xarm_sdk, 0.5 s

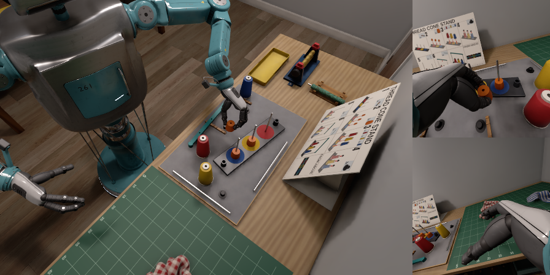R 448 -205 209, 10 86 -50, 99 -12 0, 96, tips 15 -12 123, 21 106 124, 4 106 125. L 489 334 108, 23 -39 -89, -87 -50 0, 25, tips 15 -28 124, 21 -68 125, 4 -68 125. Base. Camera 878 -73 860, -44 33 -84, 59 81 1
right.set_servo_cartesian([447.8, -205.0, 209.3, -179.7, -59.9, 82.7])
right.set_gripper_position(850)
right.move_thumb(15.0, -12.0, 123.1)
right.move_index(21.2, 105.6, 124.2)
right.move_middle(4.1, 106.3, 125.3)
left.set_servo_cartesian([489.5, 333.8, 108.4, -179.9, -27.1, -60.1])
left.set_gripper_position(222)
left.move_thumb(15.1, -27.9, 124.0)
left.move_index(20.8, -67.6, 125.0)
left.move_middle(4.2, -68.4, 125.0)
base.move(0.0, 0.0, 0.0)

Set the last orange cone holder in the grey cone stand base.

left.set_servo_cartesian([531.2, 421.3, 179.9, -179.9, -27.1, -58.3])
left.set_gripper_position(87)
left.move_thumb(18.1, -54.0, 115.0)
left.move_index(20.3, -50.6, 119.2)
left.move_middle(4.7, -59.2, 121.3)
base.move(0.1, 0.0, 0.0)
